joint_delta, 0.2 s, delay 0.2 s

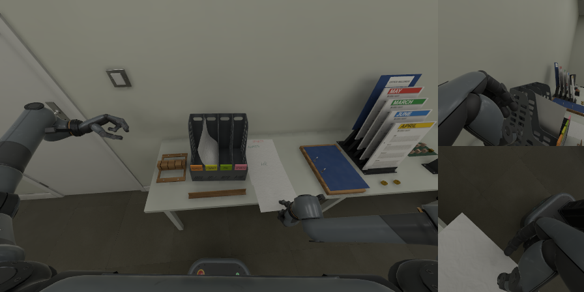R joints 46 82 -110 125 23 -39 -104, 377 -293 39, 71 16 -69, -67 -16 -73, 16, tips 17 24 123, 26 69 125, 6 44 75, -13 40 66. L joints 32 65 -16 53 142 -87 -40, 569 407 331, -16 -81 -57, -81 44 -39, 22, tips 16 -27 123, 25 -66 124, 6 -66 125, -13 -40 66. Torso joints 749. Base. Head 1 48. Camera 129 1 743, 67 1 -74, 1 -100 0

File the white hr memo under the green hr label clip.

R240482631379003585804499t500499500i500500500m500500500r500500500 L496503501507502503501501t500500500i500500500m500500500r500500500 B500500500
